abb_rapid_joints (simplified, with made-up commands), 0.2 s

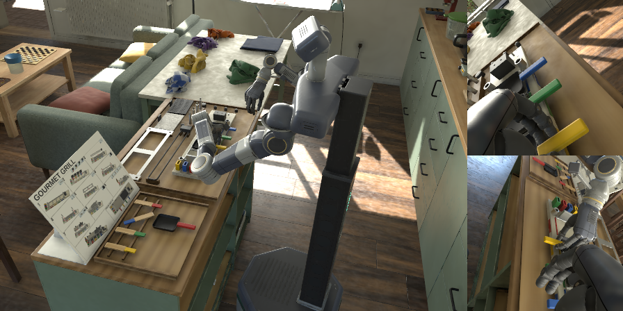R joints 84 58 -66 103 96 -101 -59, 364 -313 161, 0 0 -100, 26 97 0, 31, tips 14 24 124, 23 69 126, 6 70 125, -10 40 66, -21 39 59. L joints 12 57 -73 73 75 -60 -31, 474 -101 53, -3 -6 -100, -14 99 -5, 13, tips 15 -31 124, 24 -60 125, 5 -59 125, -10 -42 56, -22 -42 51. Torso joints 608. Base. Camera -255 1375 1154, 32 -75 -58, -91 -41 3
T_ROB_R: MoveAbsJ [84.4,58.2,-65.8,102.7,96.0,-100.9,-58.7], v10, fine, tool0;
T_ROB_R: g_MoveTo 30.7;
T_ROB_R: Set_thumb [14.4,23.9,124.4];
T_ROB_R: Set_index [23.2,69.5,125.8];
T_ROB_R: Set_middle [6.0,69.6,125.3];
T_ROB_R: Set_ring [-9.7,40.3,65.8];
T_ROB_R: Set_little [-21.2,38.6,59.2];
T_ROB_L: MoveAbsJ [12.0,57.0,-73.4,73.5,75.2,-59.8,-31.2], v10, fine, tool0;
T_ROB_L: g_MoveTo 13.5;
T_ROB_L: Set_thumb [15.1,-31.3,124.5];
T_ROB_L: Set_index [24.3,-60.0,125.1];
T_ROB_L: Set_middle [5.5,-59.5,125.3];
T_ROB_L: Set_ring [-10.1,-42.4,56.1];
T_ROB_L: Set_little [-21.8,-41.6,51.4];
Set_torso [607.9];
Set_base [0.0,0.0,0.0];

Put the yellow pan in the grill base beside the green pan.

T_ROB_R: g_MoveTo 30.9;
T_ROB_R: Set_thumb [14.5,23.7,124.4];
T_ROB_R: Set_index [23.2,70.3,125.8];
T_ROB_R: Set_middle [6.0,69.7,125.3];
T_ROB_R: Set_ring [-9.7,40.3,66.0];
T_ROB_R: Set_little [-21.0,38.6,59.2];
T_ROB_L: MoveAbsJ [12.0,57.0,-73.4,73.5,75.2,-59.8,-31.1], v10, fine, tool0;
T_ROB_L: g_MoveTo 16.8;
T_ROB_L: Set_thumb [15.1,-29.3,124.5];
T_ROB_L: Set_index [25.3,-63.0,125.1];
T_ROB_L: Set_middle [5.5,-62.5,125.3];
T_ROB_L: Set_ring [-10.6,-41.9,56.5];
T_ROB_L: Set_little [-21.1,-40.8,52.1];
Set_base [-0.2,0.0,0.0];
